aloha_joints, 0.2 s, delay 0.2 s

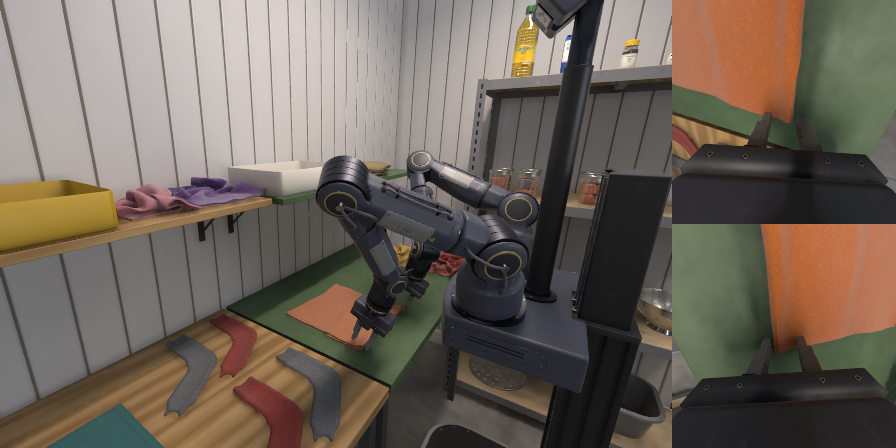R joints -8 71 22 125 -121 53 46, 353 -26 33, 35 0 -94, 94 0 35, 36. L joints 33 55 18 136 -146 43 29, 351 224 33, 34 0 -94, -94 0 -34, 36. Torso joints 590. Base. Camera -39 904 585, 56 -79 -27, -82 -58 1
[0.579, 0.955, 0.308, 2.374, -2.550, 0.752, 0.499, 0.32, -0.131, 1.236, 0.382, 2.183, -2.117, 0.931, 0.798, 0.33, 0.590, 0.000, 0.000, 0.000]

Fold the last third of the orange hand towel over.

[0.472, 0.850, 0.277, 2.351, -2.331, 0.614, 0.396, 0.40, -0.108, 1.141, 0.407, 2.172, -1.950, 0.841, 0.631, 0.40, 0.591, 0.000, 0.000, 0.000]
